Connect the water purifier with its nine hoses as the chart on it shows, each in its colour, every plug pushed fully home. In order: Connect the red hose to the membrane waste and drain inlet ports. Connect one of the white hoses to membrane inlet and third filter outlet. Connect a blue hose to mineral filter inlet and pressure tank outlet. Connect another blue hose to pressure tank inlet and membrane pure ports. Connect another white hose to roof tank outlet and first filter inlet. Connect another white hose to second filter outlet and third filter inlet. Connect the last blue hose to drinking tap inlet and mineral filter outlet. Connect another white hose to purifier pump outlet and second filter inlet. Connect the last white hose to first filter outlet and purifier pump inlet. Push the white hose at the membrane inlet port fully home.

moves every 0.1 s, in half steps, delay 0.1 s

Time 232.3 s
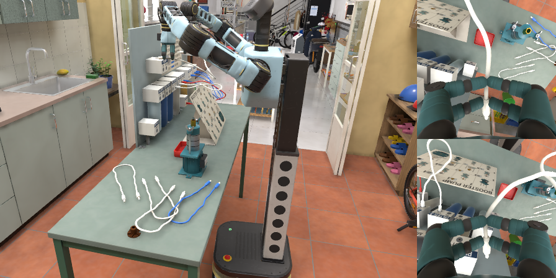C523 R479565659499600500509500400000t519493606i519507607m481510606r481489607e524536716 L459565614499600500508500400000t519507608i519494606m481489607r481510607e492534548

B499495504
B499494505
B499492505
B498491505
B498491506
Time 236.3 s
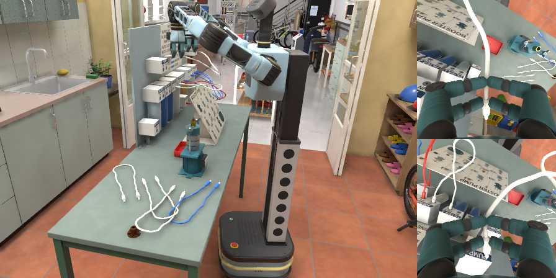C523 R481565676499600500523500403000t519493606i519507608m481510606r481489607e517536738 L468565628499600500521500402000t519507608i519494606m481489607r481510607e509533567

B500499501
B500497502
B499495503
B499494504
B499493505
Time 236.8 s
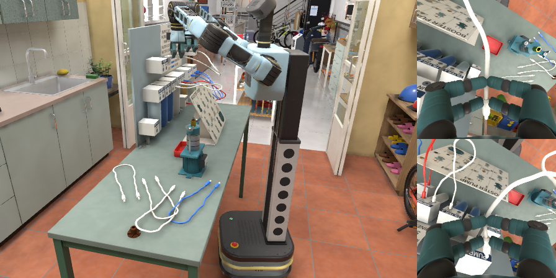C523 R481565676499600500523500403000t519493606i519507608m481510606r481489607e517536739 L468565628499600500522500402000t519507608i519494606m481489607r481510607e510534568

B498491505
B498490506
B498490507
B498491506
B498492505
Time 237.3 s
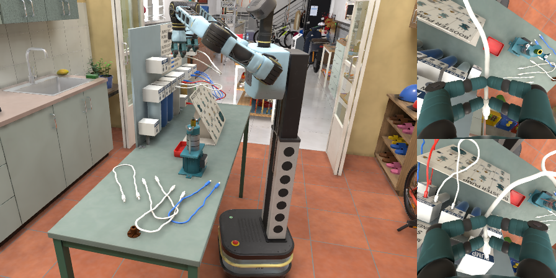C523 R481565679499600500526500403000t519493606i519507608m481510606r481489607e516536742 L469565631499600500524500403000t519507608i519494606m481489607r481510607e512533571

B499493504
B499495504
B500497502
hold
hold
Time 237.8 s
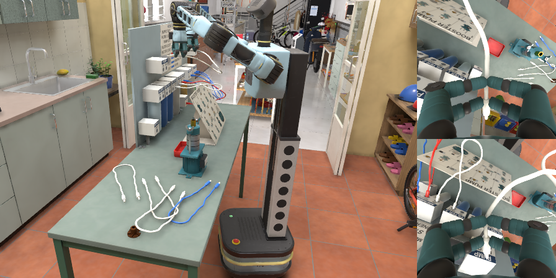C523 R481565681499600500527500404000t519493606i519507608m481510606r481489607e515536745 L470565632499600500525500403000t519507608i519494606m481489607r481510607e514534573

hold
hold
hold
hold
hold
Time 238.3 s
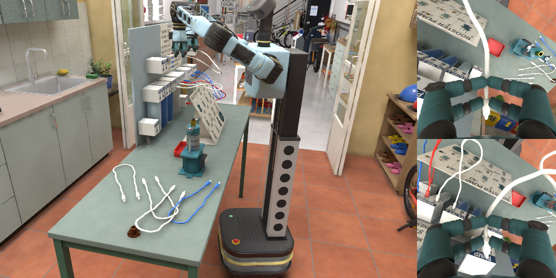C523 R481565681499600500527500404000t519493606i519507608m481510606r481489607e515536745 L470565632499600500525500403000t519507608i519494606m481489607r481510607e513533573

R502514499500508500500 L501512498500506500500
R502534499500518500500 L498530499500514500500
R502566499500534500500 L496556501500524500500
R502592499500548500500 L491580501500534500500
R502608499500556500500e498530520 L485610500500546500500e482550484
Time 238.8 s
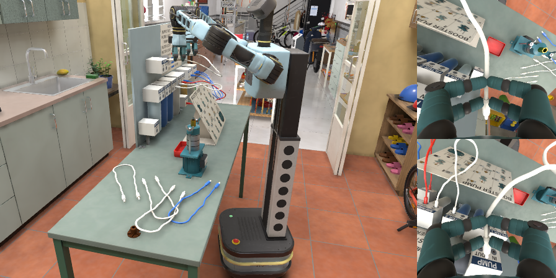C523 R481572681499600500514500401000t519493606i519507608m481511606r481489607e514538746 L469571632499600500516500401000t519507608i519494606m481489607r481510607e512536573

R502612499500558500500 L482632499500554500500e480560483
R502592499498550499500 L481648500500552500500e479568485
R502566499498536499500 L483654501500544500500e480570492
R504536499498520499500i500481481 L483656501500532500500e483570495
R504516499 L483658501501522502500e483572501
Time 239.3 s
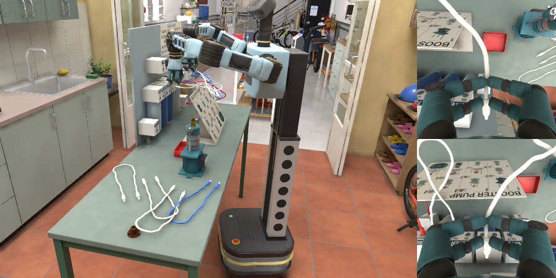C523 R481592681499600500477500403000t519493606i519508608m481511606r481489607e514544749 L464604633499600500479500402000t519507608i519494606m481489607r481510607e507551570

L483658501501512502500e482572511
L482658503e485576516
L482658503e487574523
L484656504e489574530
L485648502
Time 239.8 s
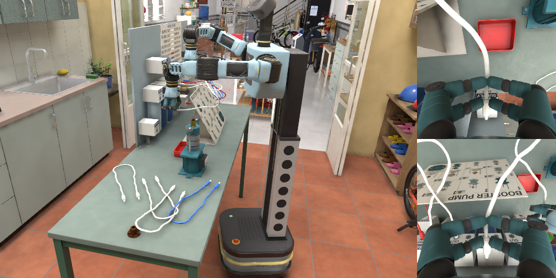C523 R481593681499600500476500403000t519493606i519508608m481510606r481489607e514544750 L460635634500600500474500403000t519507608i519494606m481489607r481510607e505564572

L485636502
L487614500
L489590501
L494560500
L498536499
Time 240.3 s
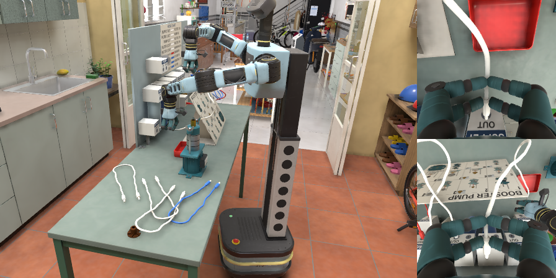C523 R481593681499600500476500403000t519493606i519508608m481510606r481489607e514544750 L457662635499600500474500403000t519507608i519494606m481489607r481510607e504580580

hold
Rm500482485
L500500500
hold
hold
Rt500512491 L502498499
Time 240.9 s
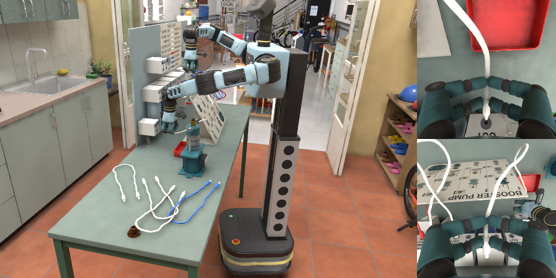C523 R481593681499600500476500403000t519493606i519508608m481510607r481489607e514544750 L456664635499600500474500403000t519507608i519494606m481489607r481510607e504581580

Rr500519483
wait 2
Rm500482484 L500498500r500482484
L495498503500498500500
L488498505m500519484
L481498507500498500500
L477500506
